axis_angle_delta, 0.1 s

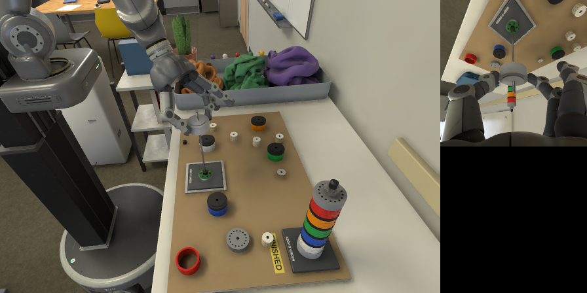R 492 -216 240, 36 -36 -86, 76 65 5, 53, tips 0 -40 176, 30 94 176, 0 37 178, -30 104 173. Base. Camera 520 -766 626, 4 75 -67, 99 -10 -5

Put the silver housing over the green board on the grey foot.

position: 0.0 0.1 -3.3; rotation: -0.74 0.67 0.00 1.6; gripper: 3.8; thumb: 0.0 1.5 -0.3; index: 0.0 0.0 0.0; middle: 0.0 -2.2 -0.6; ring: 0.0 0.0 0.0
base: 0.0 0.0 0.0
